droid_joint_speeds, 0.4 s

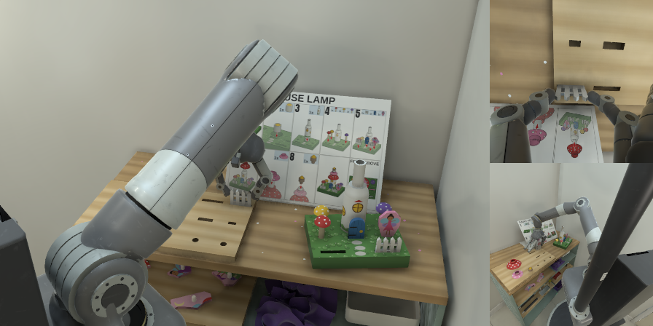R joints 5 53 50 88 -62 70 -89, 597 295 63, -2 3 -100, -58 81 3, 53, tips 0 -39 176, 30 125 157, 0 37 179, -30 123 158. Torso joints 771. Camera -173 -591 828, 57 65 -50, 75 -66 0

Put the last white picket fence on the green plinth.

[0.25, -0.20, 0.11, 0.17, 0.07, 0.06, -0.20, 0.77, 0.000, 0.032, -0.009, 0.000, -0.026, 0.020, 0.000, -0.048, -0.014, 0.000, -0.031, 0.026, -0.001]
